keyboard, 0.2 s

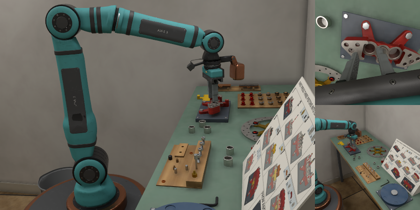R 189 421 1278, 0 100 0, -19 0 98, 37. Camera 505, -3 32 95, 100 9 0

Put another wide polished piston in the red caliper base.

> a14 f4 s43 q6
